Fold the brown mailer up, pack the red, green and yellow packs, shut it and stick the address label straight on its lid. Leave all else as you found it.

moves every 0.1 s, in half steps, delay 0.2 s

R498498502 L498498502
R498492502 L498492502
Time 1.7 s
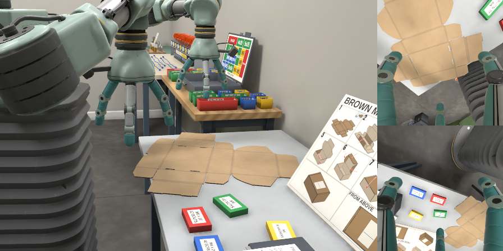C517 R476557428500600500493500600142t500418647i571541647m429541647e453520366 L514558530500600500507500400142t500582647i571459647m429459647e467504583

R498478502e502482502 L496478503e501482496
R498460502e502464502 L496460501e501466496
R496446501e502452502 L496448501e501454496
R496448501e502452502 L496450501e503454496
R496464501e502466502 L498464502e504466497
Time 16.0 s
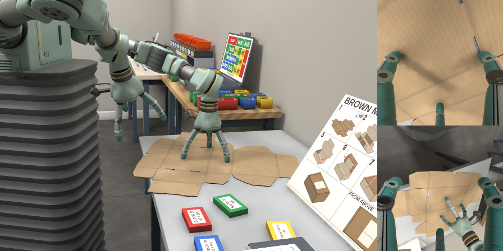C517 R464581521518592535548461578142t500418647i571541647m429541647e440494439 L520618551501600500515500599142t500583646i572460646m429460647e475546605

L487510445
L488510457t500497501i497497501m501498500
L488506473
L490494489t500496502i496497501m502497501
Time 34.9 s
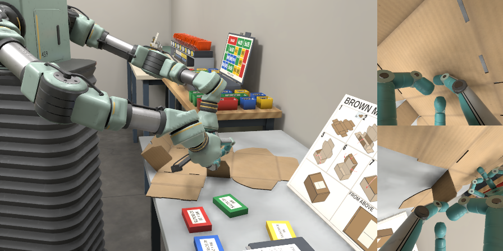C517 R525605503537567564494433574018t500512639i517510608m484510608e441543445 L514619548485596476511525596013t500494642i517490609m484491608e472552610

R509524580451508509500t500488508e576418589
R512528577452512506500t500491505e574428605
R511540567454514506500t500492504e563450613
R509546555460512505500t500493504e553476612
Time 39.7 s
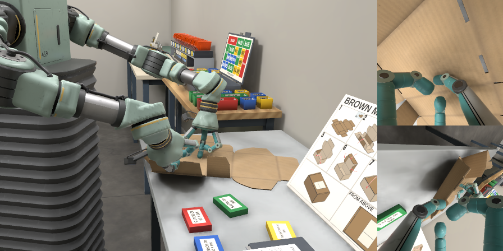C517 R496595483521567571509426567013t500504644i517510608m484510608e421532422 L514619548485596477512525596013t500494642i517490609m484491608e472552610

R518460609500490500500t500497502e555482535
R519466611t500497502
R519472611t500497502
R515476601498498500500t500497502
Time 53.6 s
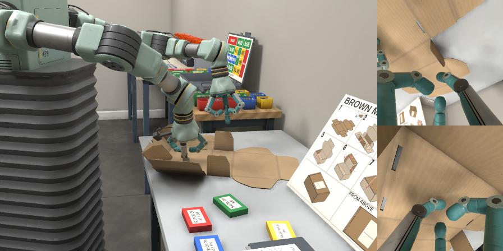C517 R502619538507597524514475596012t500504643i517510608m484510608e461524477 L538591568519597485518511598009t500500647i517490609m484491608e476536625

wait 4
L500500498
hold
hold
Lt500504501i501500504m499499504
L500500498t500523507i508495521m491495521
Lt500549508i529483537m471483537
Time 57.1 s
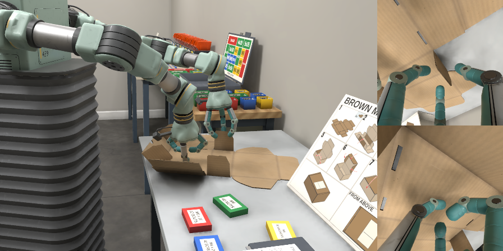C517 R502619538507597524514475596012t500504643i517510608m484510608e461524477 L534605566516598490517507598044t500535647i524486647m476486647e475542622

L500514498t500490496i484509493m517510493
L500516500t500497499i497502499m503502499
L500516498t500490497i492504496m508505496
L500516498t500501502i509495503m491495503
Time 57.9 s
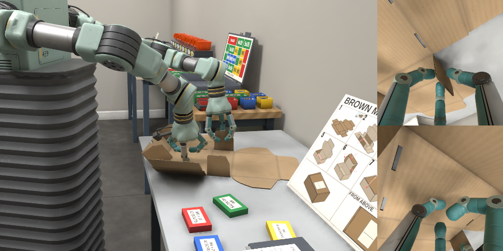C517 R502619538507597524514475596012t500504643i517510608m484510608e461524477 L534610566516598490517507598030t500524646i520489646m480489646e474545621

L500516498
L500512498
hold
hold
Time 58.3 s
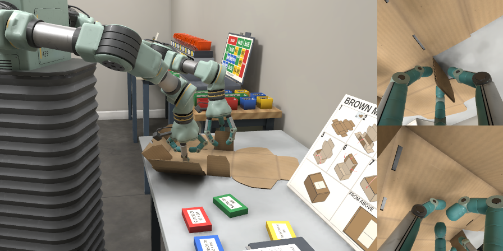C517 R502619538507597524514475596012t500504643i517510608m484510608e461524477 L534612566516598490517507598033t500525646i521488647m479488646e474546620

hold
hold
Lt500495500i495503500m503502501
hold
Lt500495500i495503500m504502500
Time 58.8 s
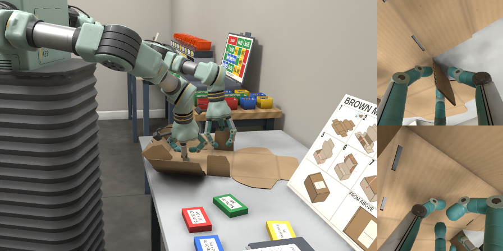C517 R502619538507597524514475596012t500504643i517510608m484510608e461524477 L534613566516598490517507598032t500524646i521488647m479488646e474546620

Lt500495500i495503500m505503500
Lt500495500i495503500m505503500
Lt500495500i495503500m505502500
Lt500495500i495503500m505503500
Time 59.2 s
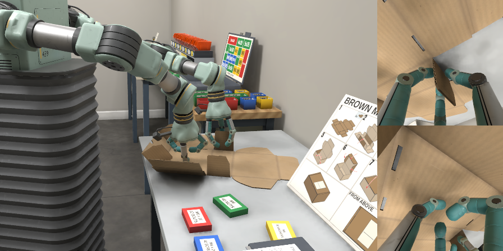C517 R502619538507597524514475596012t500504643i517510608m484510608e461524477 L534613566516598490517507598017t500516646i514492647m485492647e474546620

Lt500495500i495503499m505503499
Lt500495500i495503499m505503499
Lt500497500i495503500m505503500
Lt500501500i495503500m504502500
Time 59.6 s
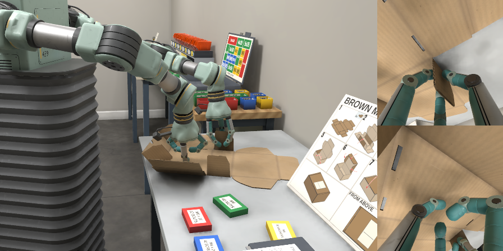C517 R502619538507597524514475596012t500504643i517510608m484510608e461524477 L534613567516598490517507598006t500511647i509495647m490494646e474546620

Li495503499m499500500
Lt500488494i487508491m512507492
Lt500477487i476514479m524514481
Lt500470480i469518469m532518471
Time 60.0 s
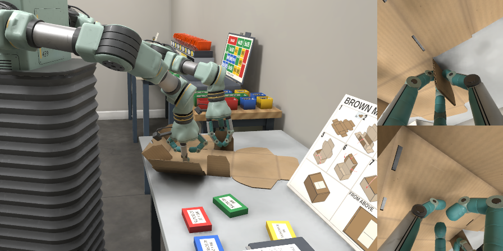C517 R502619538507597524514475596012t500504643i517510608m484510608e461524477 L534613567516598490517507598002t500512647i505496647m492496646e474546620

Lt500473481m530517472
Lt500473481i471518471
hold
Lt500474482
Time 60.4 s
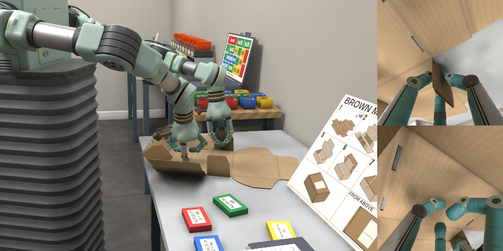C517 R502619538507597524514475596012t500504643i517510608m484510608e461524477 L534613567516598490517507598000t500509646i504496646m494496645e473547620

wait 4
L500496498
Le504490497
hold
hold
hold
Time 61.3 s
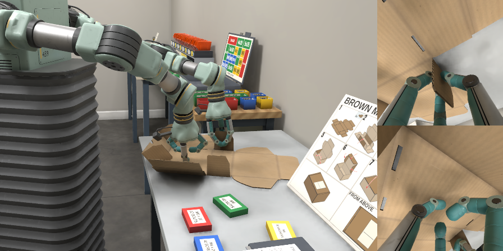C517 R502619538507597524514475596012t500504643i517510608m484510608e461524477 L534613566516598490517507598000t500509646i504496646m494496645e474546620

hold
L492488501501500494500
L484482502502498488500
L474478503504498481500
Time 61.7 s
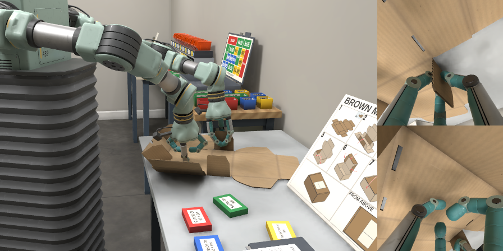C517 R502619538507597524514475596012t500504643i517510608m484510608e461524477 L534613567517598490517507598000t500509646i504496646m494496645e474545621

L468478504503498479500
L464480505503498479500
L460482503503498479500
L458486504504498481500
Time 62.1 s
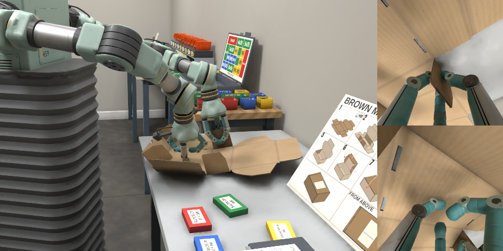C517 R502619538507597524513475596012t500504643i517510608m484510608e461524477 L530611567527596492517503599000t500509646i504496645m494496645e472545627

L456490502504498481500
L456496502502498482500t500473482
L456500500501498480500
L458506500501498480500
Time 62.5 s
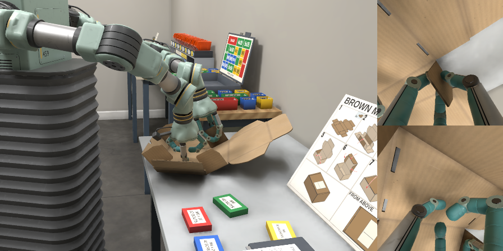C517 R502619538507597524513475596012t500504643i517510608m484510608e461524477 L525610568538592494515500599000t500509646i504496645m494497645e470547633

L458512500502498482500
L463520497500498488500
Rt500462514 L469526496499500494500
L475532495500500498500
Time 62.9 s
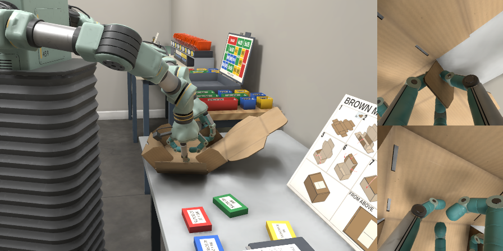C517 R503618537507597523514476596011t500502643i517510608m484510608e461524476 L521610569549587496514497599000t500509646i503496645m493497645e468549637

L475536497
L477538497
Rt500464513
L479536497499502506500i474518473
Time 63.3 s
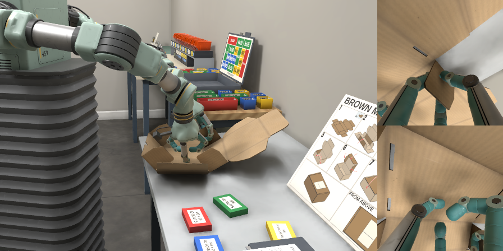C517 R502618537508597524514476596011t500502644i517510608m484510608e461524477 L520610569552585496513496599000t500509646i501496644m492497645e467551637

hold
hold
hold
L475528497499498508500
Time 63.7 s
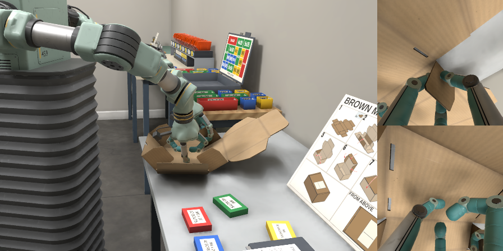C517 R502618537508597524514476596011t500502645i517510608m484510608e461524477 L520611569553585496513496599000t500509646i500496644m491497645e466551637

L472524500499492508500m533516472
L466522501499490508500
L464522503499488508500
L462522505499488508500
L462524505499488506500
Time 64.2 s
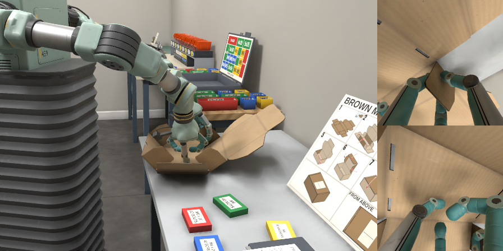C517 R502618537507597524514476596011t500502644i517510608m484510608e461524476 L518610569553585498510497599000t500509646i500496644m491497645e466552637

L462526505501488506500
Rt500464512 L464528505501488506500
L468528504501490506500
L474528505501492506500
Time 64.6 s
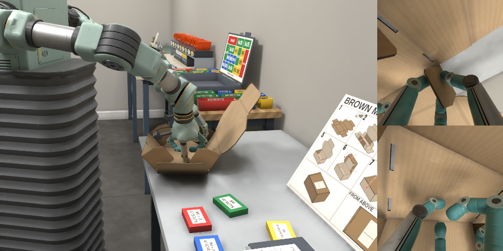C517 R502618537508597524514475596011t500502644i517510608m484510608e461524476 L514611570553585501504497600000t500509646i500496644m491497646e466553637

Rt500465513 L478526505501492506500
Rt500465513 L480526505
L485524506501494506500
L485522506
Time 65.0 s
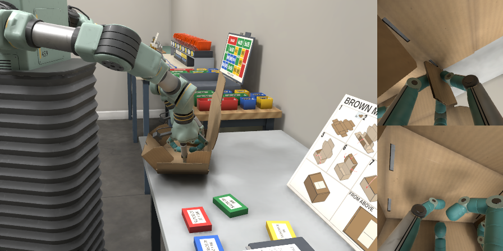C517 R502618537508597524514476596011t500503644i517510608m484510608e461524477 L511613570552585503500497600000t500508646i500495644m491496646e465555636

Rm499500501 Li475519474
hold
Rt500464513
hold
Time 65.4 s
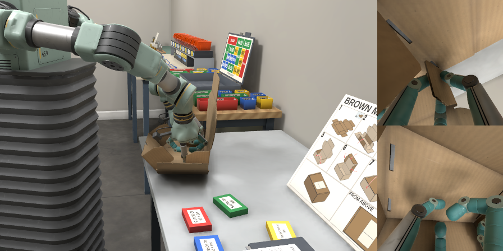C517 R502618537508597524513475596011t500503643i517510608m484510608e461524476 L511613570552585503498497600000t500508646i500495644m491496646e465555636

Rm498500500
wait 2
L489524506
Rt500464514 L489530506
Rm497500501 L491534505
R494530499t500463514 L491536505
R494520503 L491536505
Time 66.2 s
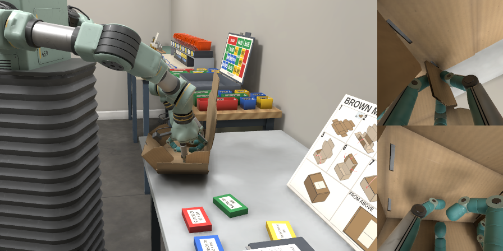C517 R502618537508597524513476596011t500503644i517510608m484509608e461524476 L511613570553585503498497600000t500508645i500495644m491496646e465555636

R495508507 L491536505
R493496511
R491484511t500463511
R485458506496490503500t500464509
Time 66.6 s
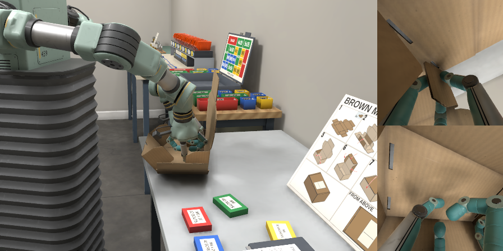C517 R502616538508597523514476596012t500496649i517510608m484508608e461523477 L511614570553585503498497600000t500508645i500495643m491496646e465555635

R478432499498482498500t500469507m497502501e500442482
R473408495499476496500t500477504
R465392497501474494500t500508499m499501501
R447398497501480494500t500524495m502500500
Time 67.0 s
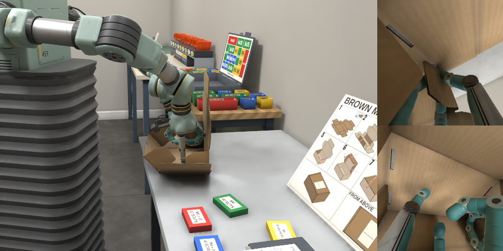C517 R500609539507597523507476597035t500464657i517510608m481510609e461516475 L511614570552585503498497600000t500508645i500495643m491496646e465556636

R429410495503488492500t500527494
R414422493503494490500t500520494
R412430491503498490500t500514494
R433450495t500510495
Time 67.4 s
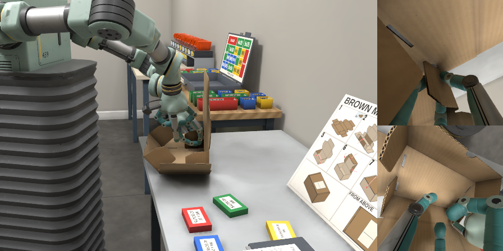C517 R491594538510596525497475597017t500490652i517510608m483510609e458502468 L511614570552585503498497600000t500508645i500495643m491496646e465556636

hold
R484490500
R496496501500500500500
hold
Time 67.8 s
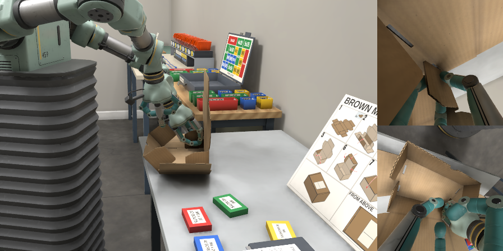C517 R482588537513596526496475597010t500500647i517510608m483510609e456496465 L511614570552585504498497600000t500508645i500495643m491496646e465556636

R500498502
hold
Rt500499500i500500501
Rt500488504i503502511m497501510
Rt500463509i517510531m483510531
Rt500441506i540523538m460523538
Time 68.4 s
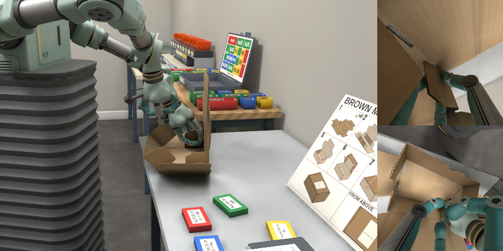C517 R482587537513596526496475597012t500498647i517510611m483510611e455495465 L511614570552585504498497600000t500508645i500495643m491496646e465556636

Rt500436498i548528527m452528527
Ri535520510m465520510
Rt500473492i520511499m480511499 Li476519475m532517472
Lt500475483i477519475
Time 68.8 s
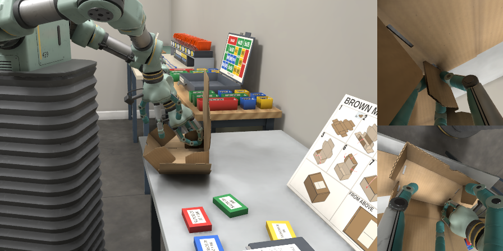C517 R482587537513596526496475597129t500430651i563537649m437537648e455495465 L511614570552585504498497600000t500508645i500495643m491496646e465556636

Li478519475m531517472
R496500501t500503499i497499499m503499499
R476506505502500498500t500513500i490495500m510495500 Li477519475
R453512510t500514500i490495500m510495500 L495526507499498510500m532517472
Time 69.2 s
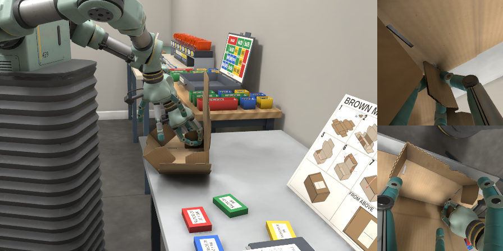C517 R482587537513596526496475597142t500419647i570540647m430540647e456495465 L511614570552585504498497600000t500507645i500495643m491496645e465556636

R433518513501498496500t500510499i491495499m509494499
R425520514501498496500t500506499i491495499m509495499 L495524507500496512500
R421522516501498494500t500504500i491494500m509494500 L495524507502496512500
R421522516501498494500t500505500i490494500m511494500 L495524509502496512500i476519476m533518473
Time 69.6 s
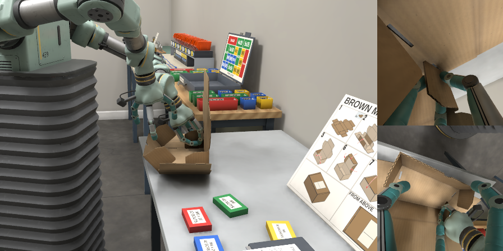C517 R474590538515595527495474596116t500434646i557533647m443533647e456496464 L511614570550586503498498600000t500507645i500495643m491496645e465555636

R421522516t500506500i495497500m505497500
R423522516501498496500t500508500i496498500m504498500 L495524509
R431528515501498496500t500508500i496498500m503498500 Lm533518472
R441538512501498496500t500499500i495497500m505497500
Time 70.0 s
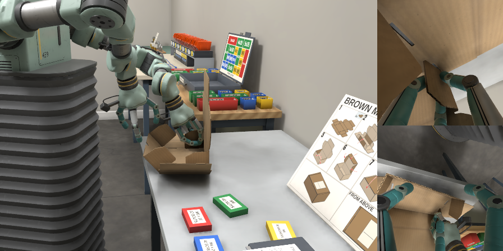C517 R460594541518594527493473596097t500442647i549528647m452528647e457501466 L511614570548588504496497600000t500507645i500495643m491496645e466555635

R457554508t500508500i482490498m518490498 L495524507
R472568504t500502500i499499500m501500500
R486576502t500504500
R496576501
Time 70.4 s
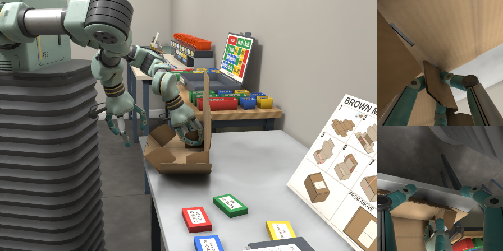C517 R454601542519594528492473596077t500447647i538522646m463522646e459511467 L511614570548588504496497600000t500507645i500495643m491496645e466555635

R508554501m496502500
R520530501
R531510502
R534500501
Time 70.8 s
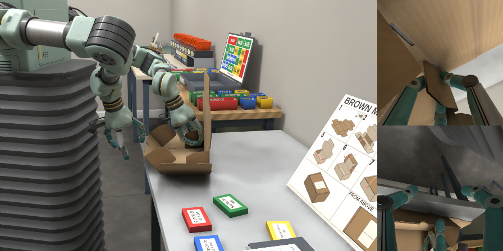C517 R455611542519594528492473596088t500447647i545526647m455526646e459520467 L511614570547588504496497600000t500507645i500495643m491496645e466555635

R536496501
R536496501
R536496501
R536496501
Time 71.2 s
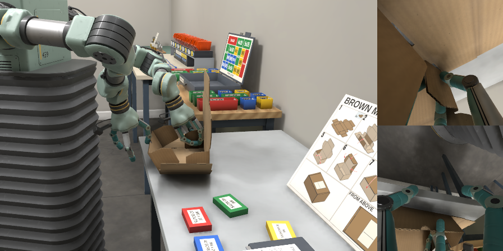C517 R460611542519594528492473596088t500447647i545526647m456526646e459518467 L511614570548588504496497600000t500507645i500495643m491496645e466555635

R536498501m499499500 L493524507502498498500
R538498501 L493526507500498488500
R533500502m498499500 L493528507501498480500
R527498503 L493528507501500478500
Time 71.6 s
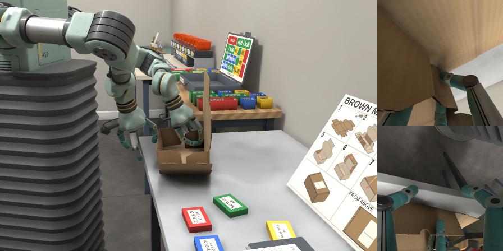C517 R466610542520594528492473596089t500447647i545526647m455527646e459516467 L511614570550586504496497600000t500507645i500495643m491496645e466555635

L493526507501500476500
R510500501m498499501 L491526507501500474500e480528503
Rm496500501 L491526507500498472500
Rm495500500 L491526505500498472500
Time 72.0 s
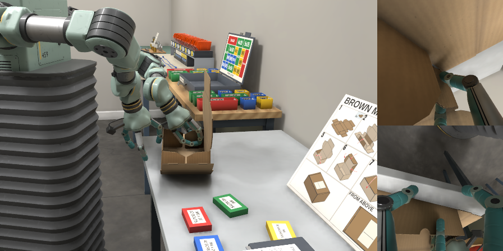C517 R469610542520594528492473596087t500447647i545526647m458525647e459515468 L511615570563578504496498600000t500507645i499494643m491496646e463559636

Rm494500500 L491524505500498472500
Rm494501500 L489524506501500474500
R500498502 L490522503502500482500
Rm494502499 L490522503
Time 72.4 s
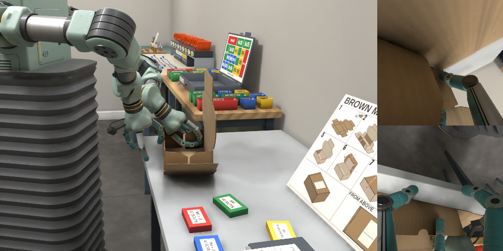C517 R469610542520594528492473596087t500447647i545526647m457524647e459515468 L511615570574567505495498600000t500506644i499493643m490495646e460563636

Rm494503499 Li477521475
hold
Rm493503499
Rm493504499
hold
Rm493504499
R502494498500498500500t500504500i496498500m501500500
R498472472504492501500t500512500i490494500m510495500 L492522503503498492500
R496450440511488505500t500512500i490494500m510494500 L492520503
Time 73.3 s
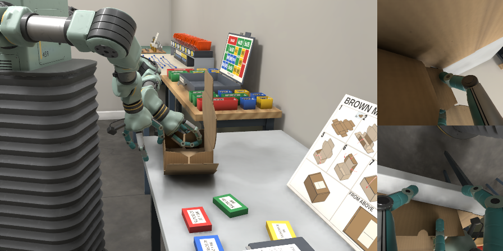C517 R469610542519594528492473596088t500447647i545526647m456525647e459515468 L511615570576565504496499600000t500506644i499493643m490495646e460564636

R494446406517490506500t500512500i490494500m510494500e437462373 L494520503503498490500
R495456384523494505500t500511500i490494500m510494500e411490348 L494518503502498488500
R497468371525498505500t500508498i490495498m509495498e390512337
R500474367525500505500t500503500i498499500m502499500e377522345 L495518505502498488500
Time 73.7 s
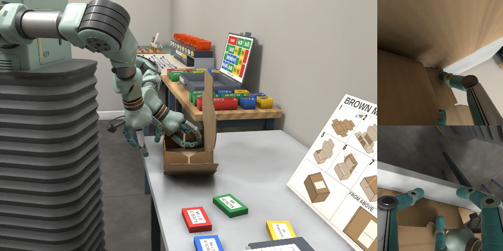C517 R469604533516593534488468594063t500461647i534520647m466520647e452510452 L511615570576564504496498600000t500506644i499493643m491495646e460564636

R500476367525500503500t500505499i494497499m506496499e373516366 L495518505
R502478367525502503500t500514496i484491494m516491494e374514386 Le491516493
R516484365524502501500t500502500i497498500m503498500e383522407 L495518505502498488500
R534492362524502499500t500496502i504502502m496502502
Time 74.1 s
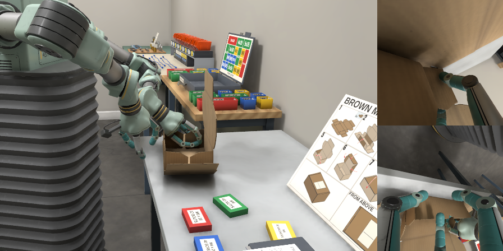C517 R469600512513588546489455589047t500469646i527516646m473516646e432513429 L511615570577564504496498600000t500506644i499493643m491495646e460564636

R548500360524500499500t500492503
R552504360524500499500
R554504360524500499500i502501500
R557506367526502497500
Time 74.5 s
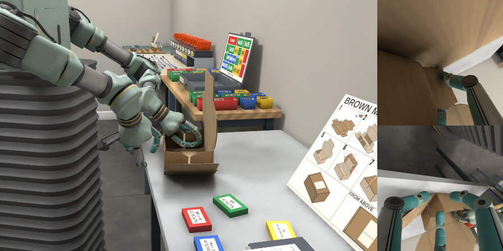C517 R475599491513581557491444582046t500468647i527515647m473515647e417519418 L511615570577564505496498600000t500506644i499493643m491495646e460564636

R580518401524500497500
R605530442524498497500e563590552
R623536482520498499500e598600582
R624534506518498502500e609600605
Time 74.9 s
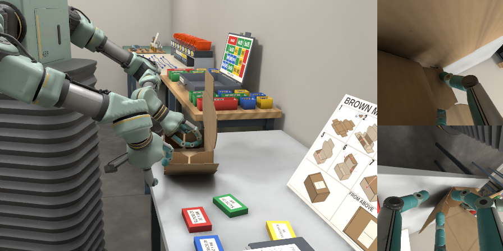C517 R485601471514573567490434574048t500468647i528516647m472516647e417529420 L511615570577564505496498600000t500506644i499493643m491495646e460564636

R597526515512500502500e594578597
hold
R523508509
hold
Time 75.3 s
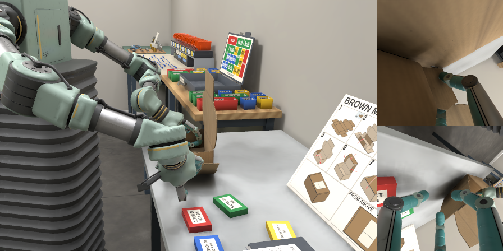C517 R503606471512566574490427567048t500468647i528516647m472516647e431542433 L511615570577564505496498600000t500506644i499493643m491495646e460564636

hold
hold
hold
hold
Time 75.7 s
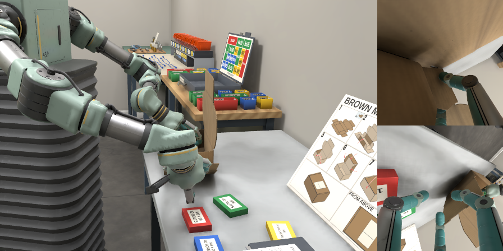C517 R505607472513566574490427567048t500468647i528516647m472516647e432543434 L511615570577564505496498600000t500506644i499493643m491495646e460564636

R499496504
R497494504
hold
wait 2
R499496506500500502500
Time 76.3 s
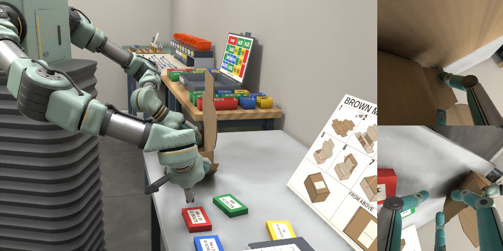C517 R505607472512566574490427567048t500468647i528516647m472516647e431543434 L511615570577564505496498600000t500506644i499493643m491495646e460564636

R501496520503494506500
R503496538504488512500e541516547 L497516504502498486500
R505496552504482516500e555520567
R506494558504482518500e558522575
R504482560506486517500e547518564 L497516504502498486500
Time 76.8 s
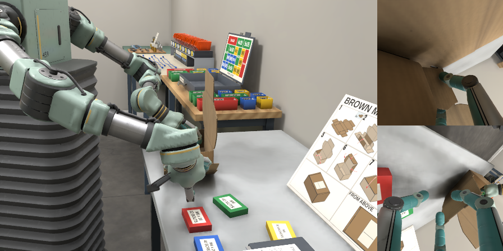C517 R505606475508565575490425566048t500468647i528516647m472516647e435544439 L511614570577563505496498600000t500506644i499493643m491495646e460564636

R504468562510492513500e530516544
R502456564510496511500e518514528 L497516504502498486500
R502452564509498509500e511516523
R501456568509498507500e507518519
